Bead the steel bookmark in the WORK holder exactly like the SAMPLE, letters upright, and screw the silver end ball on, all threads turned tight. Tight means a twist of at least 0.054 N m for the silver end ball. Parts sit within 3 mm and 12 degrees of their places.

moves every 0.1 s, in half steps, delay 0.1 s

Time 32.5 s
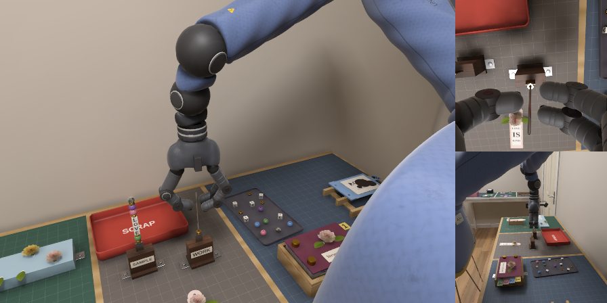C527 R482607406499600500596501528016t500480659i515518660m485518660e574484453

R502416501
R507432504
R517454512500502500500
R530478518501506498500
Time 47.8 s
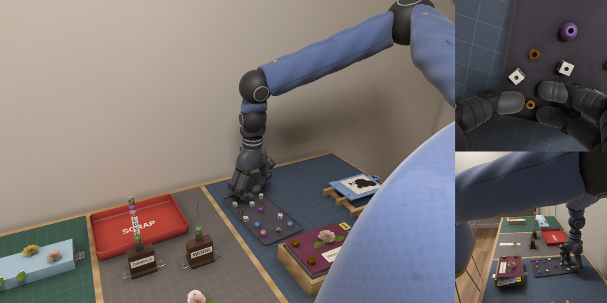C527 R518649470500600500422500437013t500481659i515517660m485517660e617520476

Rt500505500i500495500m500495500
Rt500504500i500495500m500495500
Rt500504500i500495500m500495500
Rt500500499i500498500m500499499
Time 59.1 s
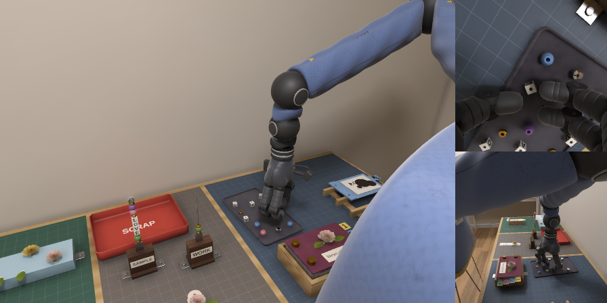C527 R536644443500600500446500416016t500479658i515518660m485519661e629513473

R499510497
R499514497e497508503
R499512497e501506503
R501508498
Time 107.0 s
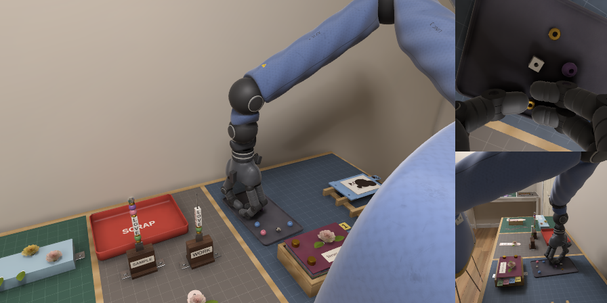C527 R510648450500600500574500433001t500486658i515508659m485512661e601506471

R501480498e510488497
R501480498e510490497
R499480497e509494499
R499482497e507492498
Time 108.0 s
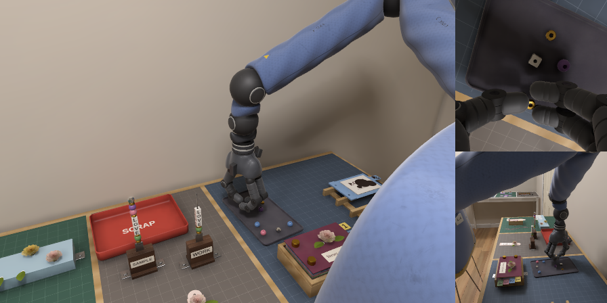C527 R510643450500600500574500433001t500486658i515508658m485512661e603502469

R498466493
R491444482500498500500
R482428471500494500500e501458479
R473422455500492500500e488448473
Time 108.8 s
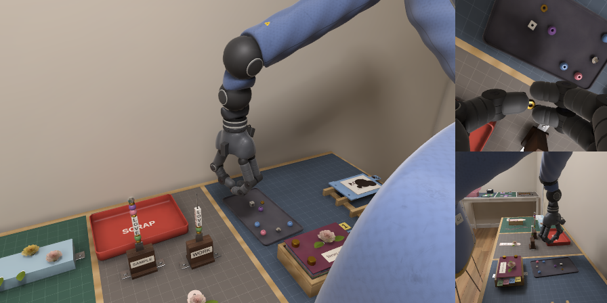C527 R502618435500600501580500440001t500486658i515508658m485512661e598484459

R462422430498490499500e470452463
R460426430498490499500
R459432427498490499500
R460444430500490500500
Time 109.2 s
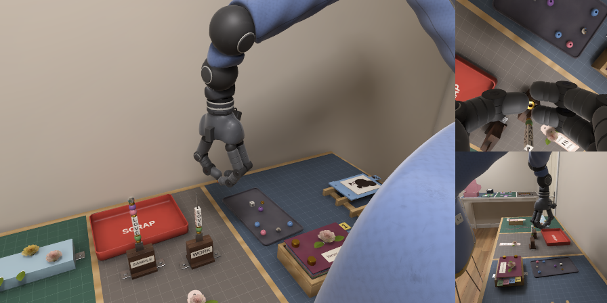C527 R494602420500600500584500446001t500486658i515508658m485512661e591474451

R463456435500492500500
R469470443e466482476
R474482451e470488482
R481492464t500503499m500494497
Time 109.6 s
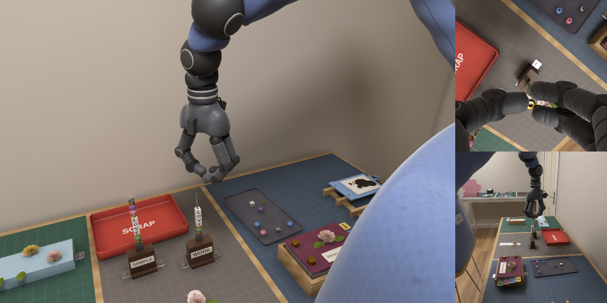C527 R487594407500600501586500449001t500486658i515508658m485512661e583469444

R488498479
R495498490
hold
hold
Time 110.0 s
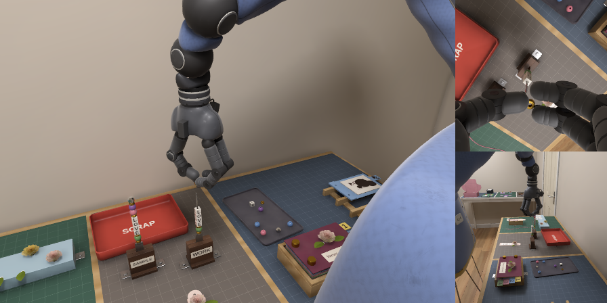C527 R485593404500600500586500449001t500486659i515508658m485512661e581469444

hold
R498504499
R495510503
R494512504
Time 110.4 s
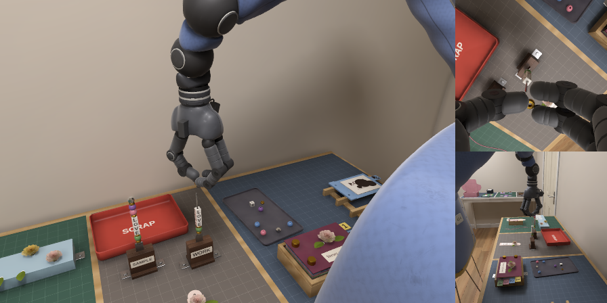C527 R484594404500600500586500449001t500486659i515508658m485512661e580470444

R496512505
R497512501
R499512497
R499512496
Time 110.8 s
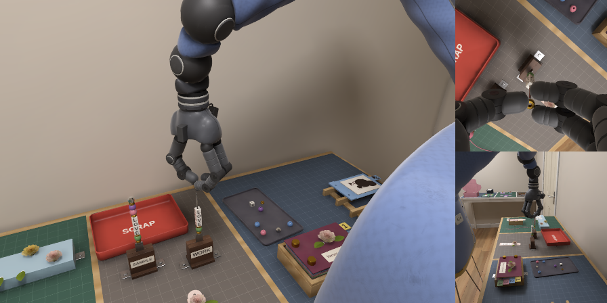C527 R484597405500600500586500449001t500486659i515508658m485512661e579472445

R499510497
R499508497
R499506497
R499506496
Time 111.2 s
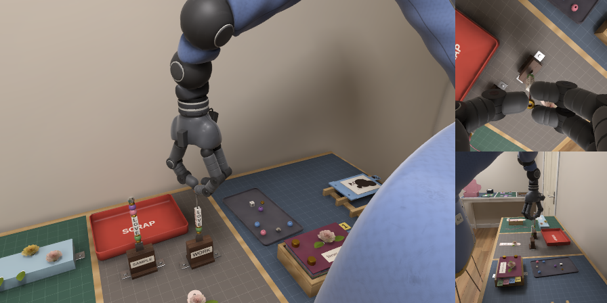C527 R484600405500600500586500449001t500486659i515508658m485512661e578473446

R499508496
R499516497
R499524497
R499534497e488518511
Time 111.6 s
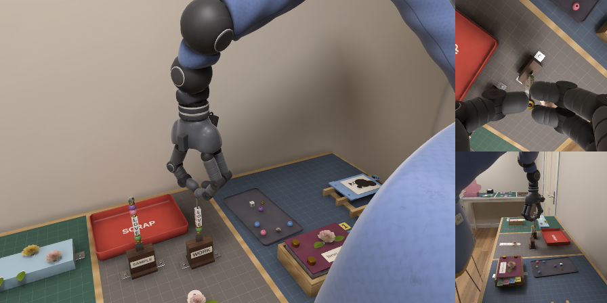C527 R484603405500600500586500449001t500486659i515508658m485512661e576475448

R499538497e486520510
R499528496
R501514498m500496497
R501502498t500501499m500498499
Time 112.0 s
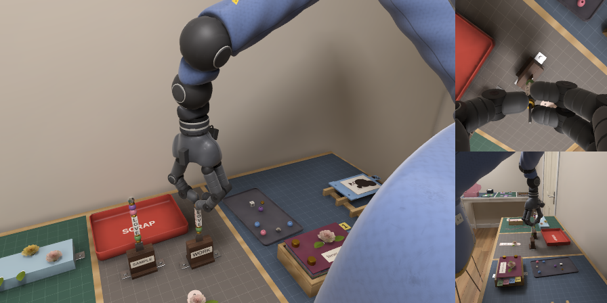C527 R484610405500600500586500449001t500486659i515508658m485512661e574478449

Rt500499500i500501500m500501500
Rt500497500i500503500m500502500
Rt500496500i500504500m500504500
Rt500495500i500508501m500507500
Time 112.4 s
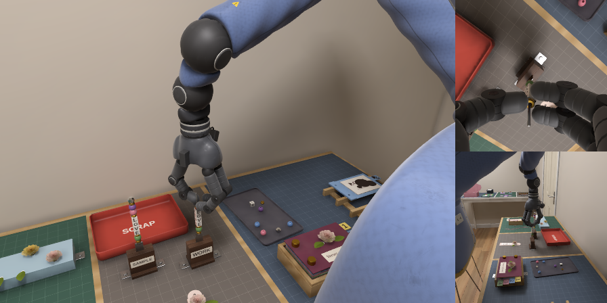C527 R484610405500600500586500449004t500484659i515509658m485513661e574478449

Ri500508501m500505500
Ri500506501
hold
hold
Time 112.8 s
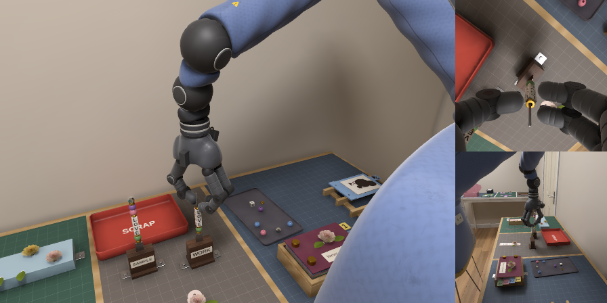C527 R484610405500600500586500449015t500480659i515518660m485518661e574478449

hold
hold
R499484497
R499466497
R499442496
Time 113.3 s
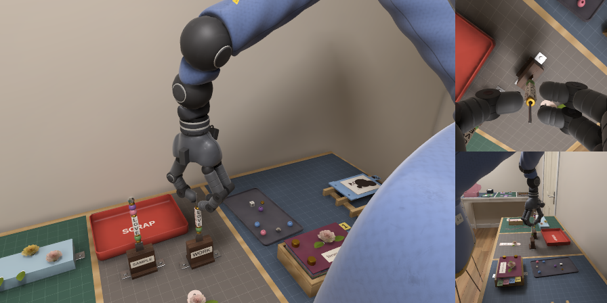C527 R484607405500600500586500449016t500480659i515518660m485518661e575476448

R501428496e530464481
R506430500e535464482
R515446505e537474489
R528474512
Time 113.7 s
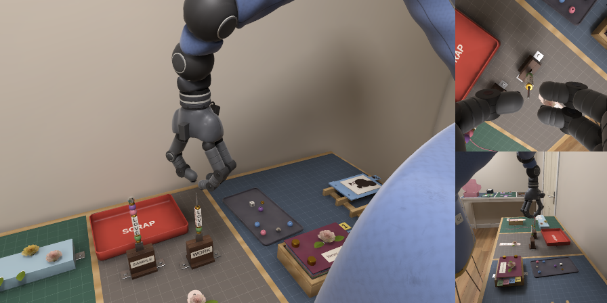C527 R486593406500600500586500449016t500480659i515518660m485518661e583469444

R540502518500496500500
R552534522500494500500
R561558525501490498500
R565572526501488498500e538538538
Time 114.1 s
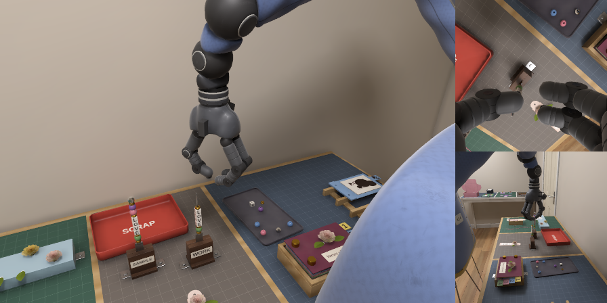C527 R497599411500600500588500453016t500480659i515518660m485518661e592473450

R565578526500488500500e538542538
R562580523500488500500e537546540
R562582523500488500500e533552539
R561582525501488498500e533554539
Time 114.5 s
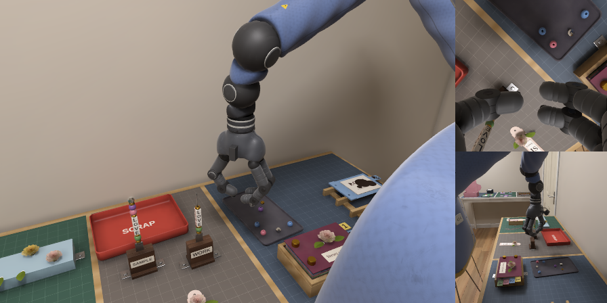C527 R511617417500600500592500462016t500480659i515518660m485518661e600482458

R557582524501490498500e533556541
R547580518502490501500e522556535
R534574512502492501500e509552530
R521564505e498548525
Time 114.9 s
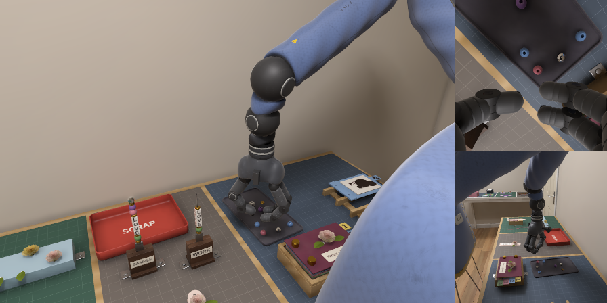C527 R521635422500600500595500469016t500480659i515518660m485518661e604494465

R510550501e494538519
R504534499
R501520498
hold
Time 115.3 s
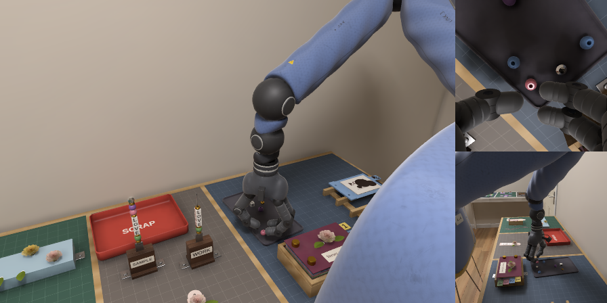C527 R523644422500600500595500469016t500480659i515518660m485518661e602500468

R501500498
hold
R499498497
hold
hold
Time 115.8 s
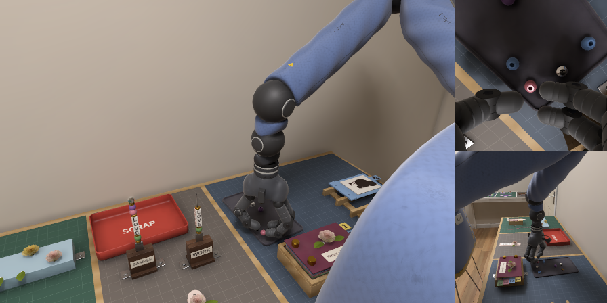C527 R523644422500600500595500469016t500480659i515518660m485518661e602500468

R498502499500498500500
R498508499
R500512500
R501514498
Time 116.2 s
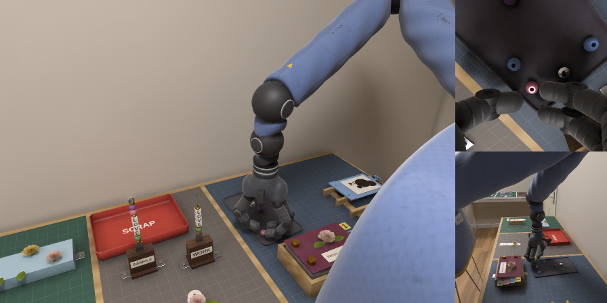C527 R522646423500600500595500470016t500480659i515518660m485518661e601501469

R499512497
R499508497
R499504497
hold
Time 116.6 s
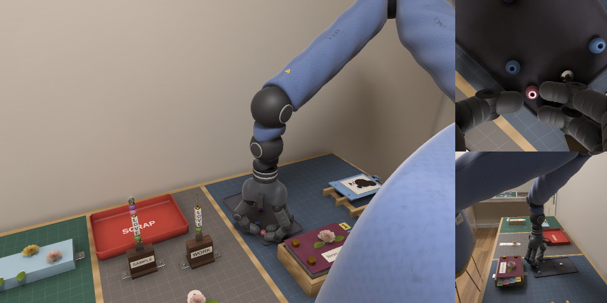C527 R522648423500600500595500470016t500480659i515518660m485518661e600503470

hold
Rt500507500i500496501m500494500
hold
Ri500495500m500494499
Rt500504500i500494500m500494500
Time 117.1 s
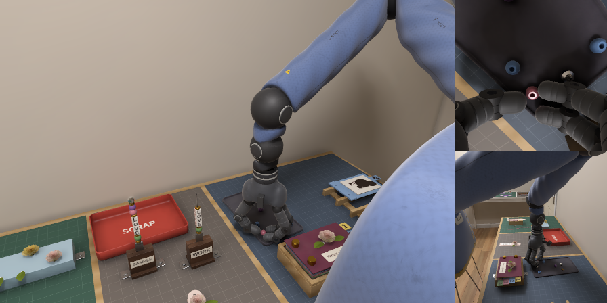C527 R522648423500600500595500470006t500486659i515515661m485514661e600503470

Rt500499500i500499500m500494500
Ri500498499m500498500
Rt500501498i500497498m500500499
Rt500504497i500496498m500500498
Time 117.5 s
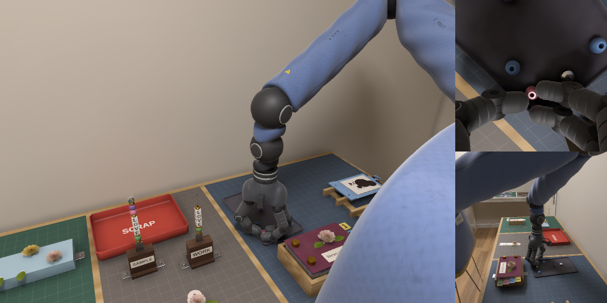C527 R522648423500600500595500470003t500485659i515514661m485509660e600503470

R499496497
R501488496m500499499
R501482496
R499480497
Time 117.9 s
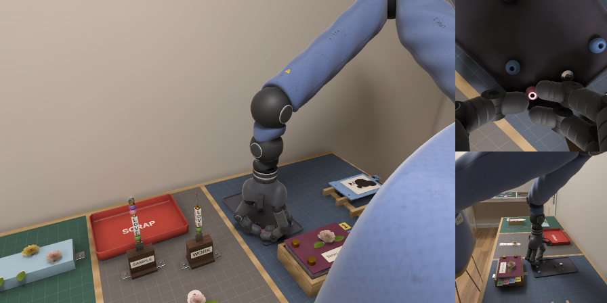C527 R523647423500600500595500470003t500486658i515514661m485508659e601502469

R498480499
R498480499
R499484497
R499490496
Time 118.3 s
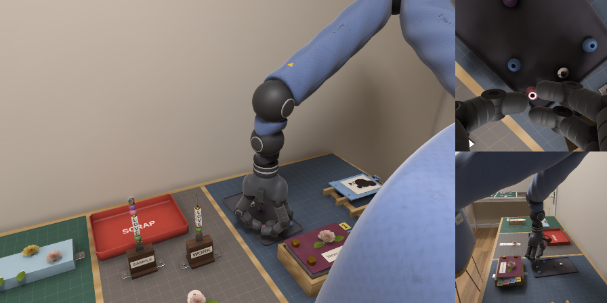C527 R523643423500600500595500470003t500486658i515514661m485508659e603500468

hold
hold
hold
R499484497e506486494
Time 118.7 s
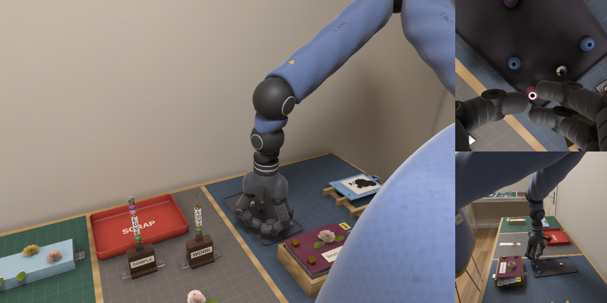C527 R523643423500600500595500470003t500486658i515514661m485508659e603500468

R495468496e506476487
R486448491
R477434486501498498500
R464426482
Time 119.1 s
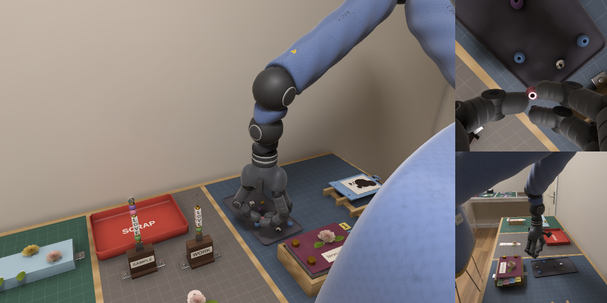C527 R520633421500600500595500470003t500486658i515514661m485508659e603492464

R450424473499498497500e476454471
R443424468e467452466
R439422467499498497500t500504499i500495497e463452464
R440420465499496497500e463456464
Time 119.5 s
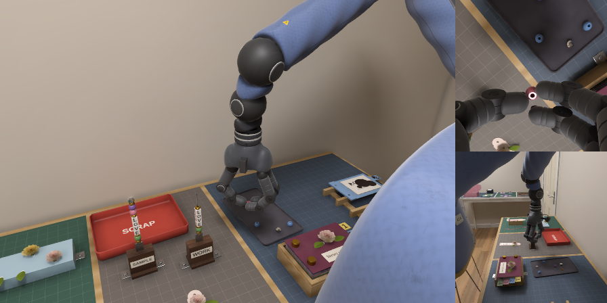C527 R509616415502600500596498471002t500486658i515514661m485508659e596481456

R438420466499496497500e463458464
R436424466e462462464
R436430464498498499500e460466463
R440442465498498499500
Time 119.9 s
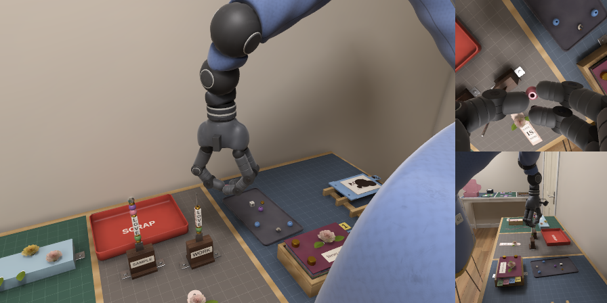C527 R495600408503600499596497474002t500486659i515514661m485508659e587471447

R443456468500498500500
R450470473
R457482477
R470490483500500500500
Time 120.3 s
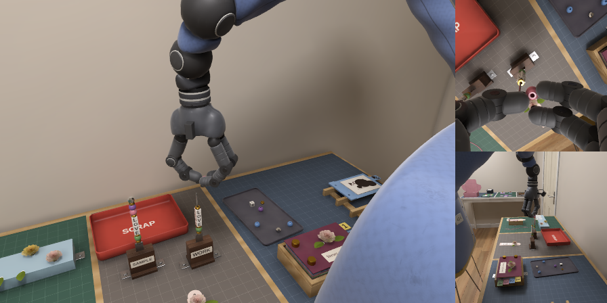C527 R484593403504600499597496475002t500486659i515514661m485508659e578468442

R481496487
hold
hold
hold
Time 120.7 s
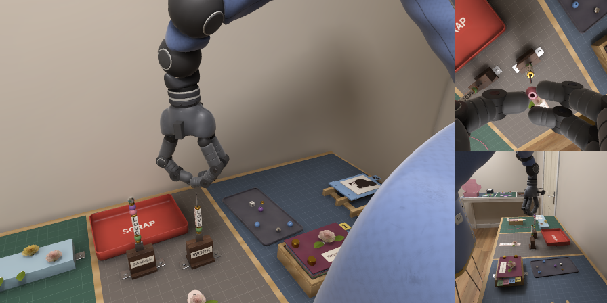C527 R482593401504600499597496475002t500486659i515514661m485508659e576468441

R499510497501500504500
R499522497502500507500
R501522498502500507500e505512510
R499516497
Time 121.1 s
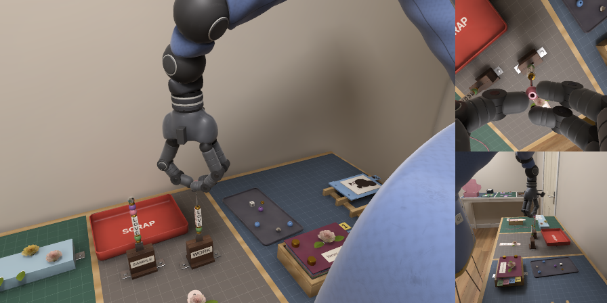C527 R482597402500600500597500475002t500486659i515514661m485508659e576470443

R499510496
R499508497
R499506497
R499508497
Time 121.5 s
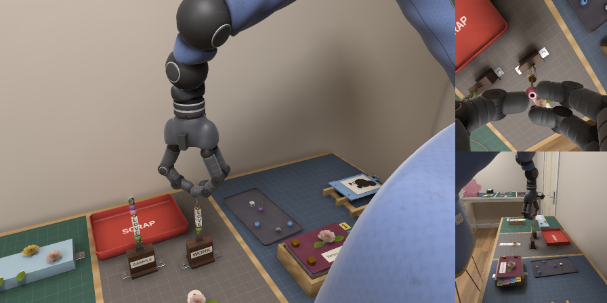C527 R482599401500600500597500475002t500486659i515514661m485508659e576471444

R501508498
R499508497
R499514497
R499522496
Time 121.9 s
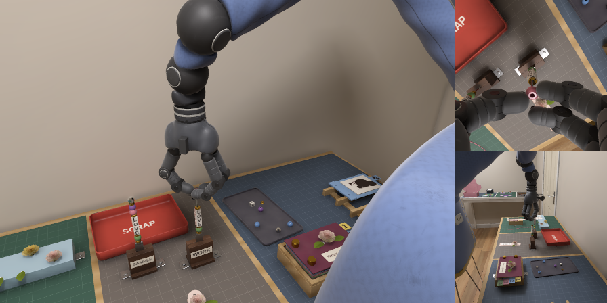C527 R482602402499600500597501475002t500486659i515514661m485508659e575473445

R499530496
R499530497
R499522497
R499512497t500502499i500496498
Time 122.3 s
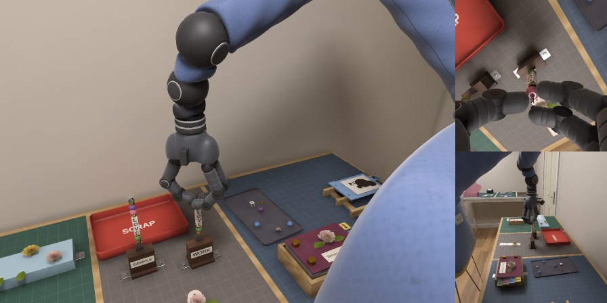C527 R482608402500600500597500474002t500486659i515514661m485508659e572476447

Rt500501499i500498499
Rt500499500i500501500m500501500
Rt500498500i500502500m500503500
Rt500496500i500504500m500504500
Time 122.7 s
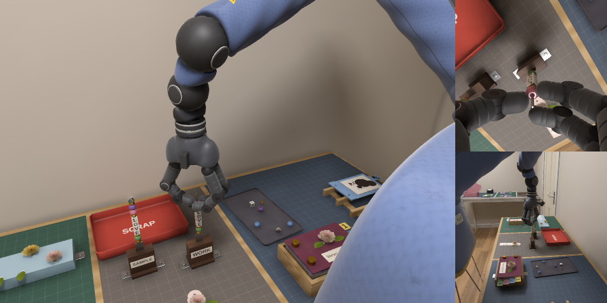C527 R482609402499600500597501475004t500485659i515515661m485509659e572477447

Rt500494500i500505500m500508501
R499498497501500498500i500503500m500507501
Ri500501499m500506501
hold
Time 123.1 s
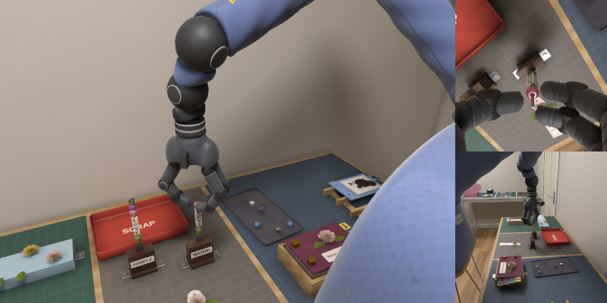C527 R482609402500600500597500475015t500480659i515519661m485517660e571477447

hold
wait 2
R501484496
R501466496e516482491
R499444497e524470485
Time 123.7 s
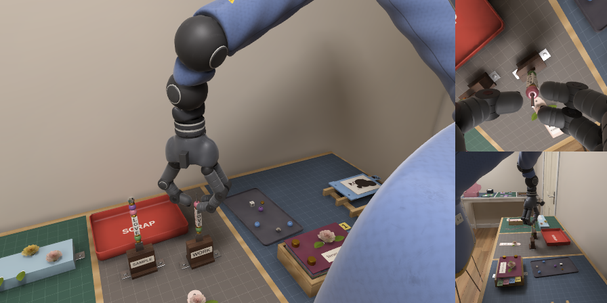C527 R482607402500600500597500475016t500480659i515519660m485518660e573475446

R501430498e531466483
R510434508e539470490
R520452522500500500500e545480498
R531480534e547496510
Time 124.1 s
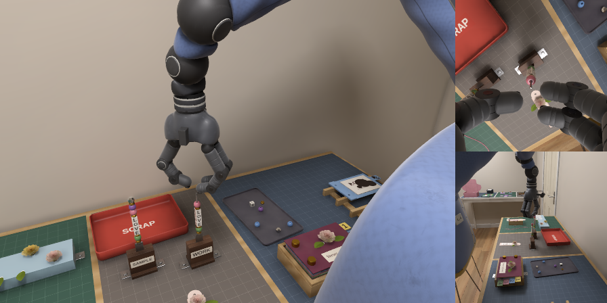C527 R484593403500600500597500474016t500480659i515519660m485518660e581468443

R540504543e550508521
R550528553500498500500e551522530
R553546560e553530537
R557560562501498498500
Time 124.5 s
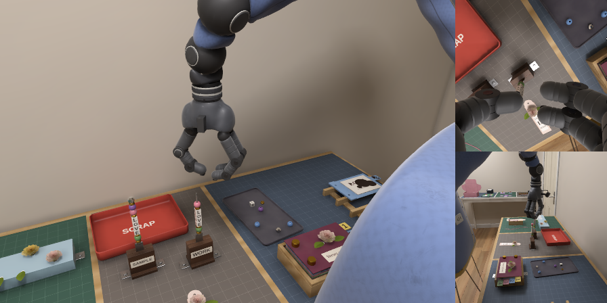C527 R493596414499600500597500475016t500480659i515519660m485518660e593472449

R556562559
R554566558502498501500
R555566557502496501500e547542535
R555566557e544542532
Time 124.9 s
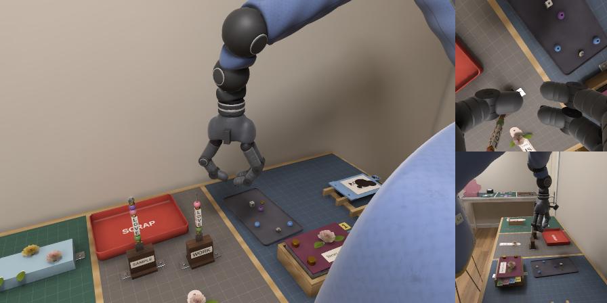C527 R505611428500600499597500477016t500480659i515519660m485518660e603481457

R554564558e544546532
R553568556501498498500e544550532
R550568553e541548529
R542568544502498501500e532546525
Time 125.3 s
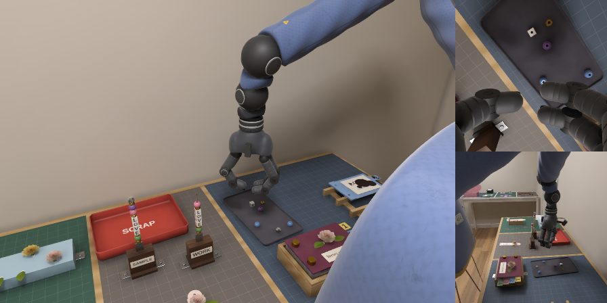C527 R517626441500600499598500479016t500480659i515519660m485518660e613491464

R531564534e520544523
R519558519e506542521
R508548507e496538518
R504534501503500499500
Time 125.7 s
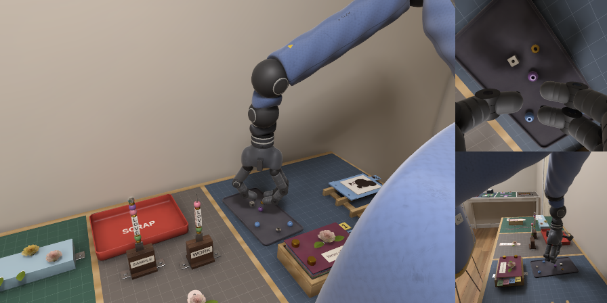C527 R523640448500600499598500479016t500480659i515519660m485518660e615499468

R501520498
R499506497
hold
hold
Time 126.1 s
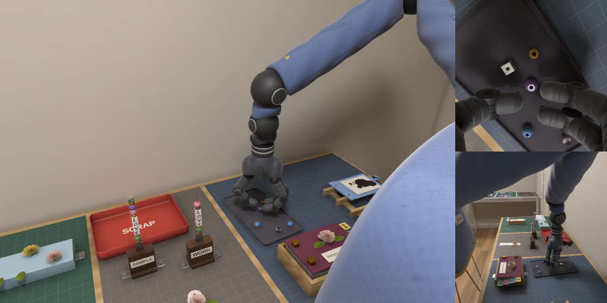C527 R523644448500600500598500479016t500480659i515519660m485518660e613501469

R500504500
R500512500
R500516500
R498514499
